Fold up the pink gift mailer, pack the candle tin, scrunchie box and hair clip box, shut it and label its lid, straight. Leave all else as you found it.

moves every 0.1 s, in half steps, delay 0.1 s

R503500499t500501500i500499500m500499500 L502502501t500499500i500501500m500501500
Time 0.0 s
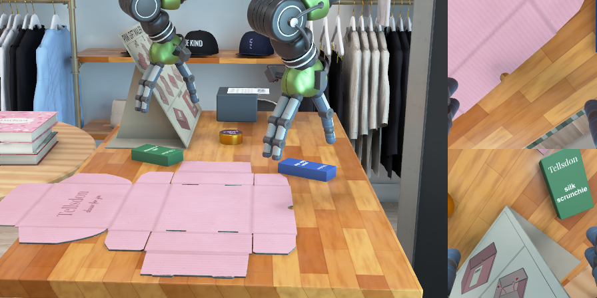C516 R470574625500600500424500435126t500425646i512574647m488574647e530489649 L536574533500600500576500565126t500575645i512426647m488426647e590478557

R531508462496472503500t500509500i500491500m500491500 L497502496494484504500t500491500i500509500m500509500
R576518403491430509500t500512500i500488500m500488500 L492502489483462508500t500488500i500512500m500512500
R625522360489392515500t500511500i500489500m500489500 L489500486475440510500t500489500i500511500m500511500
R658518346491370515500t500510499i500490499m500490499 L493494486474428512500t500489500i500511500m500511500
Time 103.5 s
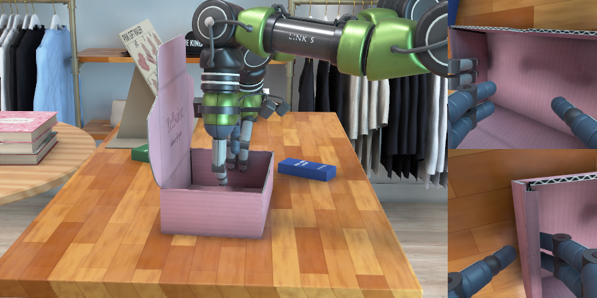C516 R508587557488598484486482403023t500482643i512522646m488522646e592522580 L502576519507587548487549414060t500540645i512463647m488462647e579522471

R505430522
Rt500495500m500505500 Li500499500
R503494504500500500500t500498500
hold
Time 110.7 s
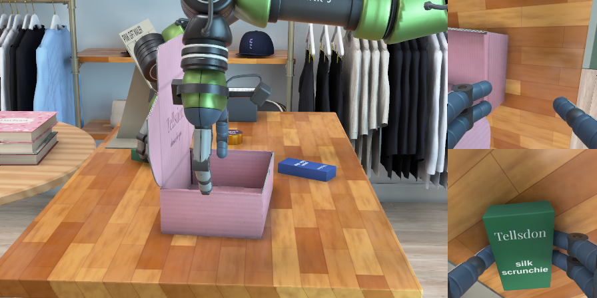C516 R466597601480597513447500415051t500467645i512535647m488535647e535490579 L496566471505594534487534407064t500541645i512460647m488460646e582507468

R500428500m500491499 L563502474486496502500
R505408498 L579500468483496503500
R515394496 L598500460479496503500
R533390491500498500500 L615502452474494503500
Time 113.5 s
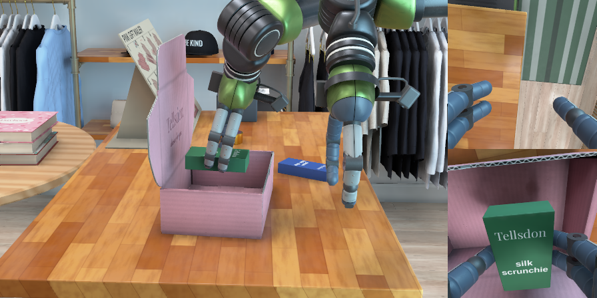C516 R499575516476597504486501401051t500467645i512534647m488534647e569502557 L540566451500600500495500400064t500541645i512460647m488460646e626497467

hold
hold
hold
hold
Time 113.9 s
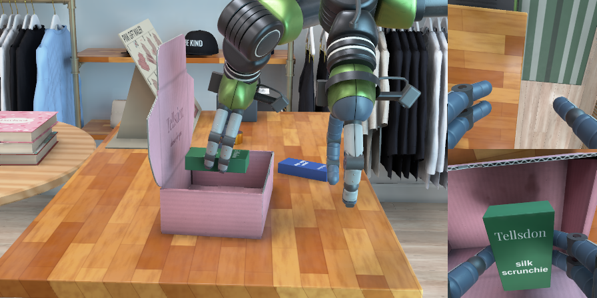C516 R500575516476597503486500401051t500467645i512534647m488534647e569502557 L540566452500600500495500400064t500541645i512460647m488460646e626497467

hold
R501502503
hold
hold
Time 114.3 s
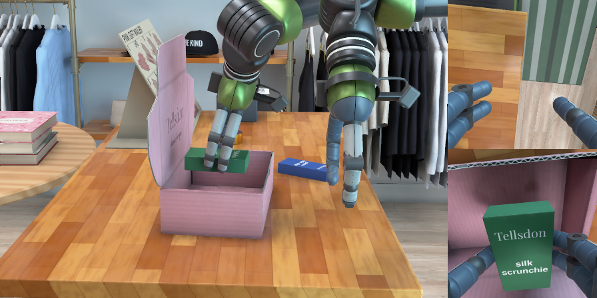C516 R499575516476597503486500401051t500467645i512534647m488534647e569502557 L540566452500600500495500400064t500541645i512460647m488460646e626497467

hold
R502506501
R502534501
R504566502498500499500
R504588502
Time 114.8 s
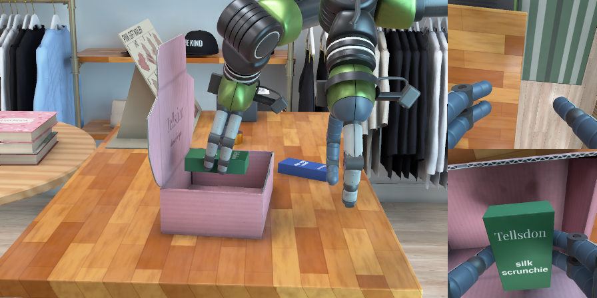C516 R499576516476597503486500401051t500467645i512534647m488534647e568502557 L540566452500600500495500400064t500541645i512460647m488460646e626497467

R502590501
R502578501
R503560499
R502544501
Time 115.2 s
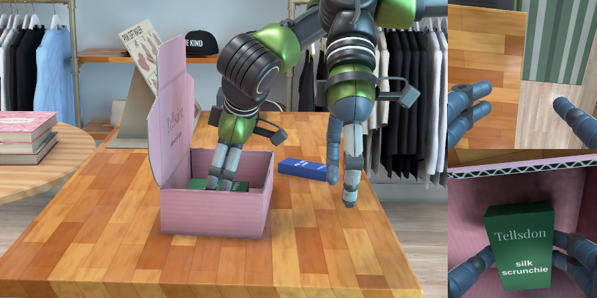C516 R500590516476597503486500401051t500467645i512534647m488534647e564500553 L540566452500600500495500400064t500541645i512460647m488460646e626497467

R502532501
hold
hold
hold
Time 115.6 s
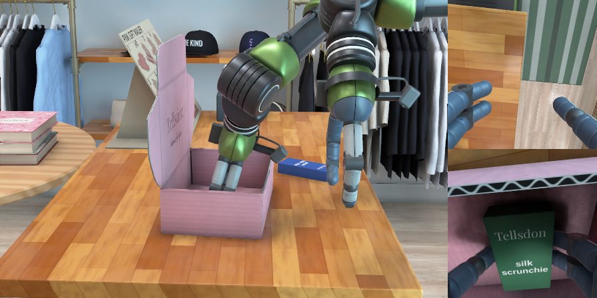C516 R500596516476597503486500401051t500467645i512534647m488534647e562498550 L540566452500600500495500400064t500541645i512460647m488460646e626497467

hold
Rt500507499i500493499m500493499
R500500500t500503500i500498500m500498500
Rt500499500i500501500m500501500
R500498500t500498500i500502500m500502500
R500492500t500497500i500503500m500503500
R500484500503500499500t500496500i500504500m500504500
